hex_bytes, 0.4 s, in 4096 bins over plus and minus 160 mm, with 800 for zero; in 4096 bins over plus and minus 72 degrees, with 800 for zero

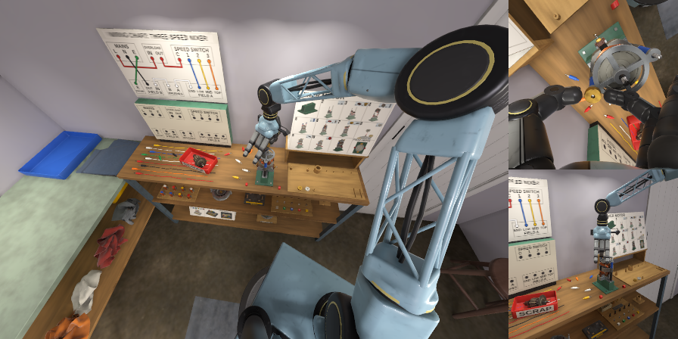R 64 620 590, 0 100 -1, -70 -1 -71, 30, tips 0 -28 158, 30 120 161, 0 25 160, -30 124 158. Camera 806, 0 81 58, 100 0 0

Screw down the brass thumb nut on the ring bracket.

7FF801800800800801D218008247FE8008197E98007ED802800800800
